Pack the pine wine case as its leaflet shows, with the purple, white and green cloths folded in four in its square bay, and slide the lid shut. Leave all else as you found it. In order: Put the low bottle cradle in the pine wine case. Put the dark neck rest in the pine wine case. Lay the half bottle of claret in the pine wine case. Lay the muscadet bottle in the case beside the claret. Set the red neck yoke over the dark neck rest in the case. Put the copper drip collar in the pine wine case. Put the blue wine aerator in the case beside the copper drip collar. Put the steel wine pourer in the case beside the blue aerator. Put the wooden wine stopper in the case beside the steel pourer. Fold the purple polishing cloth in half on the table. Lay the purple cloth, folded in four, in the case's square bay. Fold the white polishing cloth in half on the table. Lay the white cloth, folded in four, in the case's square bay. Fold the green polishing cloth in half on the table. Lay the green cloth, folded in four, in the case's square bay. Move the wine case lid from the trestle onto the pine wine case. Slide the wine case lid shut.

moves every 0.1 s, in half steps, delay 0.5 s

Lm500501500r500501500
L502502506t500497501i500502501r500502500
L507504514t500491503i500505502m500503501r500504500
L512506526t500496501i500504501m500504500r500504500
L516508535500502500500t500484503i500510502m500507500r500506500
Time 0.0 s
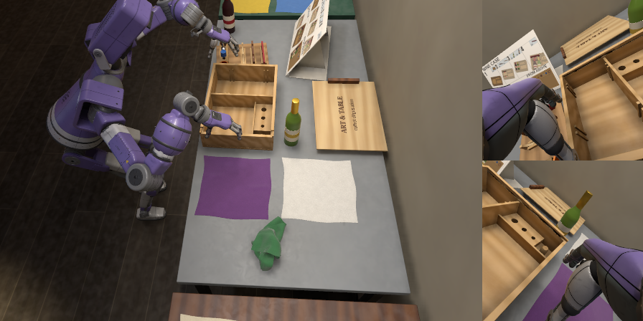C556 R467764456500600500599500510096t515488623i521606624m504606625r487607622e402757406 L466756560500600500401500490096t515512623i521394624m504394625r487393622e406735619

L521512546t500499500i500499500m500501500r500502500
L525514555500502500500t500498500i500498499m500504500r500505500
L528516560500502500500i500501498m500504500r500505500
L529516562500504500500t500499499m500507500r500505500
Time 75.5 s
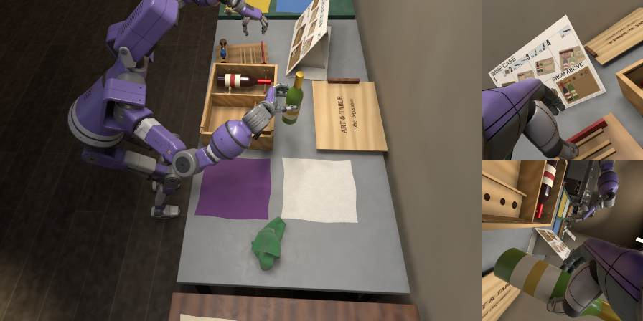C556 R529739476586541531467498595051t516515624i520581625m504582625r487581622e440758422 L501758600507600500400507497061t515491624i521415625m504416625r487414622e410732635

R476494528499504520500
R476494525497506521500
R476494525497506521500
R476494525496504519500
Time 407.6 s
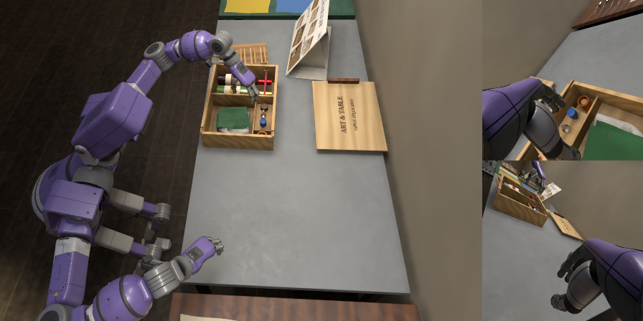C556 R456761338517596521561473575030t515524624i521569626m504569625r487569622e367741287 L488756498500600500416500555070t515496624i523411625m506411625r490460566e404735533

R451496473506484498500 L509500499500470500500t500491500i500506500m500506499r500500498
R452496472506484498500 L509500499500470500500t500497500i500502500m500501500r500499500
R453494473508484497500e474498505 L507500500500470500500t500491499i500505500m500504499r500500499
R453494473508484497500 L509500499500470500500t500502500i501500500m500501500r500500502
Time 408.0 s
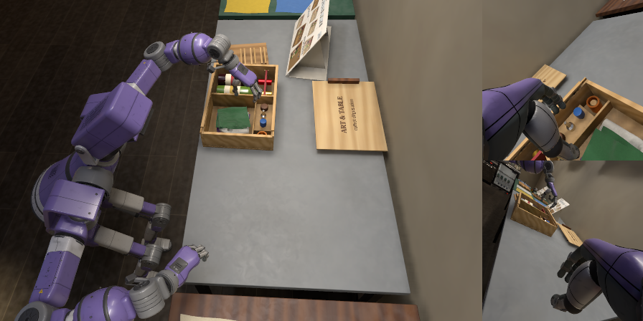C556 R444760332516594529549467581030t515524624i521569626m504569625r487569622e356737288 L490756497501600500405501531062t515491624i523415625m506414625r490460566e404735533

R451496473506482498500 L509500499500468500500e512488492
R451496473506482498500 L509500499501470502500t499503500i500500501m500501500
R451494473505482497500 L509498499500470500500i499500500m500501501
R453496473506484498500 L506500498500470500500t500499500i500501500
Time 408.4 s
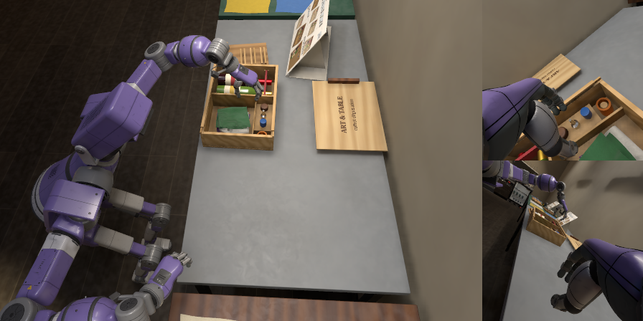C556 R434758326514592535538462584030t515524624i521569626m504569625r487569622e349734289 L492756497500600499400501509054t515486624i523418625m506417625r490460565e406735532

R460498479504486499500 L506500498502474499500t500495500i500503499m500502500r500500499
R466498482504488499500 L506500498502480499500t500498500i500501500m500501500r500500499
R476498485504492499500 L504500499500484500500r500500499
R483498489502494499500 L503500501500488500500t500501500r500500501
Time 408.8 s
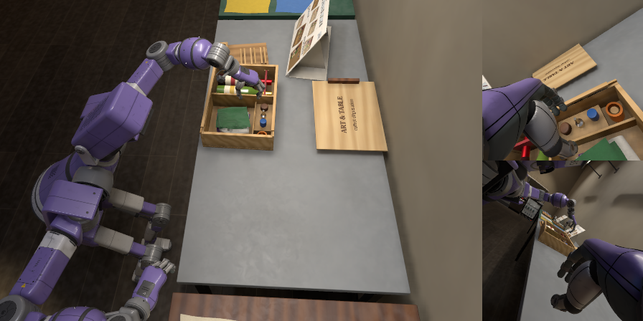C556 R424757321512590541527457586030t515524624i521569626m504569625r487569622e343733291 L494756497500600500401500488054t515487624i524419626m506419625r490460566e409733531

R489498495500496500500 Lr500500501
R497500499
hold
hold
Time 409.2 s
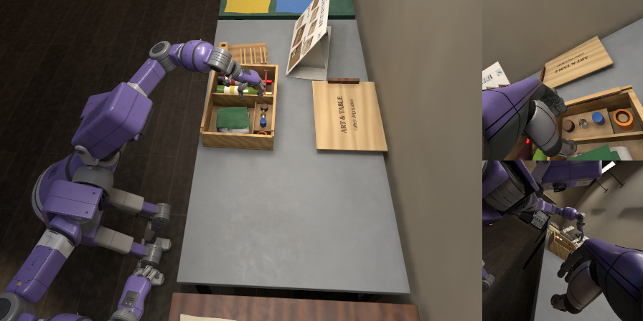C556 R415756316509589546518453587030t515524624i521569626m504569625r487569622e341733291 L495756497501600500405501470049t515485624i524421625m506420625r490460566e412732529

R500500500
B501502498
B502506493
B504510488
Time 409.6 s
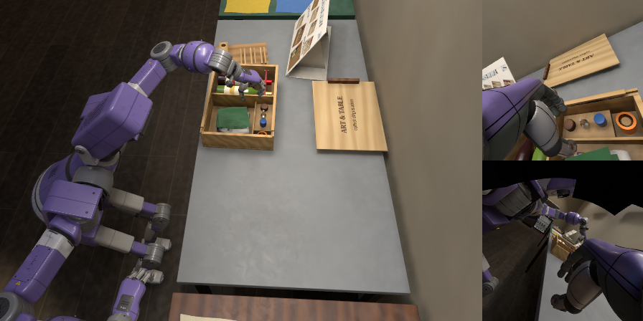C556 R414756315509588546516453587030t515524624i521569626m504569625r487569622e340732292 L495756497501600500406501466050t515485624i524420625m506420625r490460566e412732529

B506514483
B507518478
B508522473
B510525470
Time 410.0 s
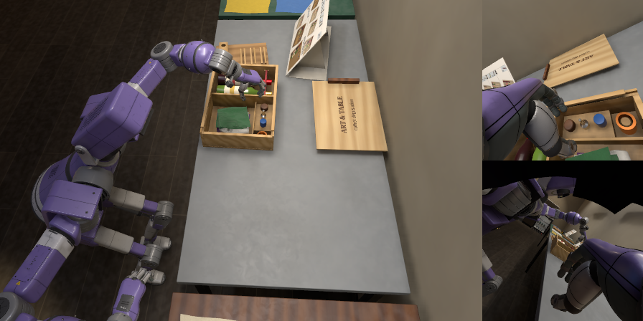C556 R413756316509588546517453587030t515524624i521569626m504569625r487569622e340732293 L497756496501600500405501468050t515485624i524420625m506420625r490460566e413732529

B511527467
B512530464
B513532461
B515535458
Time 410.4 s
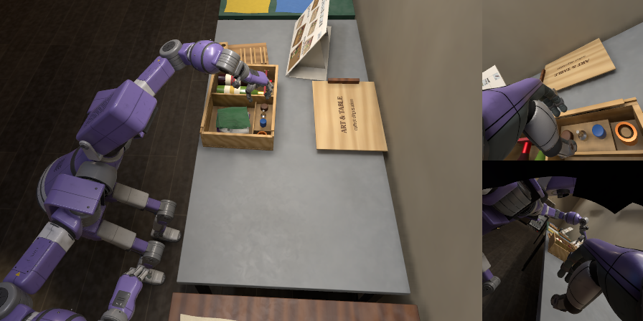C556 R410756319512588546522453585030t515524624i521569626m504569625r487569622e336732301 L505756493501600500404501474050t515485624i523420625m506420625r490460566e424732532

B515536456
B515536456
B516537455
B516538454
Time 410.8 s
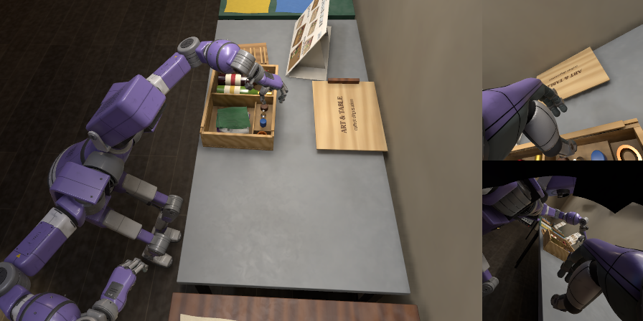C556 R406756325517588544531453582030t515524624i521569626m504569625r487569622e330732315 L519756488501600500401501484050t515485624i523420625m506420625r490460566e443732535

B515537455
B515536455
B515534458
B514533459
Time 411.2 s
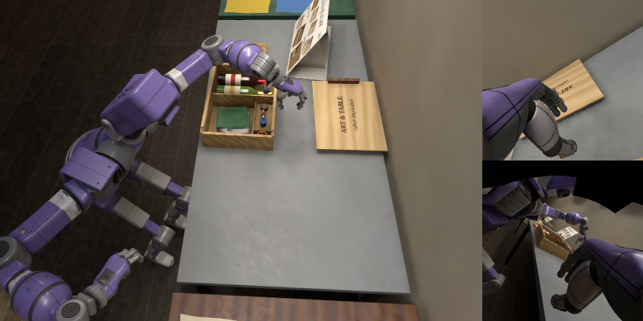C556 R402756333523588541542453577030t515524624i521569626m504569625r487569622e325732333 L536756479501600500400501498050t515485624i523420625m506420625r490460566e467732536

B513531463
B512529465
B510525469
B509522472
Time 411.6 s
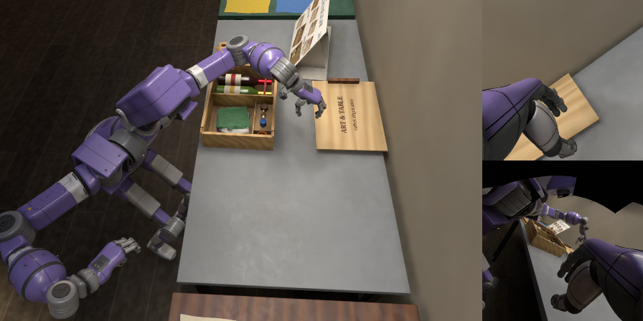C556 R399756342529588537553453570030t515524624i521569626m504569625r487569622e322732352 L553756466501600500401501513050t515485624i523420625m506420625r490460566e491732533

L499500498 B507519477
B506515482
B504511487
B503507492
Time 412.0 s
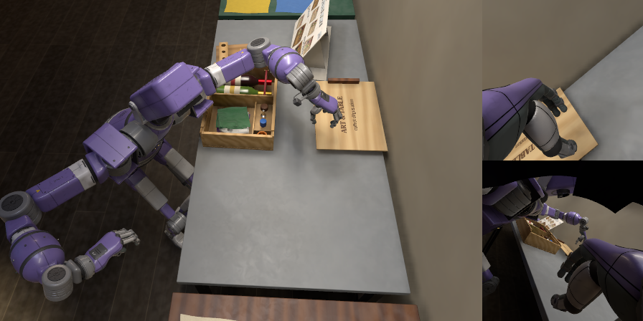C556 R397756348532588535560453565030t515524624i521569626m504569625r487569622e322732366 L563756458500600500402501522050t515485624i523420625m506420625r490460566e509732529

hold
hold
hold
hold
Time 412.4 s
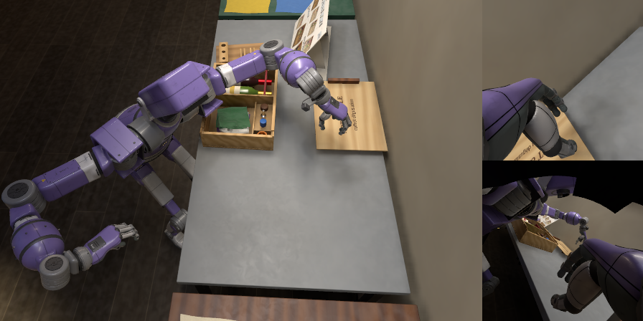C556 R397756352534588533563453562030t515524624i521569626m504569625r487569622e323732375 L569756451500600500404501528050t515485624i523420625m506420625r490460566e519732526

hold
L503502508500496500500
L504502514500492500500
L506502523498488501500
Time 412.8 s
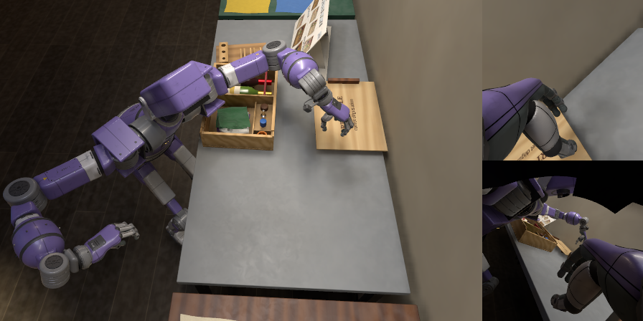C556 R397756352534588533564453561030t515524624i521569626m504569625r487569622e323732375 L569756451501600500404501528050t515485624i523420625m506420625r490460566e520732526

L508502531498484501500i500501500m500501500
L511504538498478501500
L514506543498474501500
L514506546497474502500
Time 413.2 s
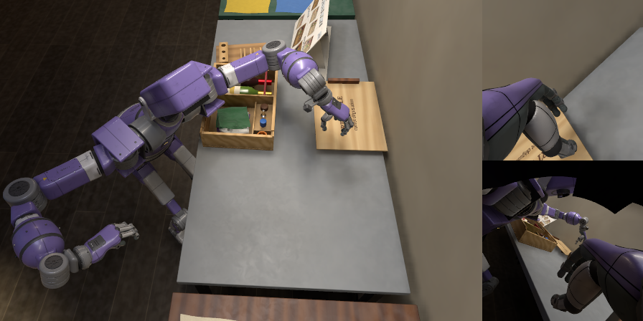C556 R397756352534588533564453561030t515524624i521569626m504569625r487569622e323732375 L569757452501600500403501525050t515485624i523420625m506420625r490460566e520732526

L513506549497472502500
L513506549498472501500
L515506548498474501500
L514506546498474501500
